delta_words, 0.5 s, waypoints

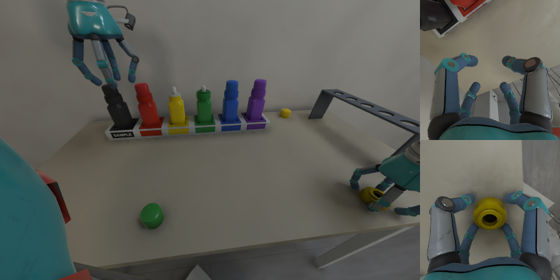R 407 319 183, 2 100 1, -80 2 -60, 65, tips 0 -39 124, 39 0 123, 0 39 123, -39 0 123. L -221 88 342, -2 100 -2, 93 2 37, 54, tips 0 34 123, 34 0 123, 0 -33 123, -34 0 123. Base. Head 38 38. Camera 337, 0 62 79, 100 0 0

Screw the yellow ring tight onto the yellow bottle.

R right 0 close 31t500511500i490500500m500491499r510500500 L right 0t500501500i500500500m500500500r500500500 B500500500
